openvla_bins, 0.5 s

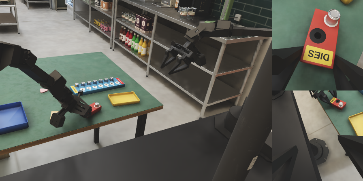R 123 -84 897, -66 74 10, -35 -42 84, 66. L -221 96 986, 25 46 85, 82 36 -44, 44. Camera 1422, 11 -86 -50

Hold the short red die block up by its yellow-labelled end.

69 123 160 144 136 120 196 162 74 118 130 146 134 152
